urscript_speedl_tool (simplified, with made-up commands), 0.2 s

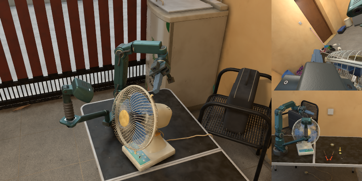R 76 535 826, -19 12 -98, -73 64 22, 0. Camera 947, 0 55 84, 100 0 0

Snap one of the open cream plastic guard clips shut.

speedl(in_tool([0.028, 0.063, 0.001, -0.52, 0.20, 0.09]), a=5)
rq_move(251)
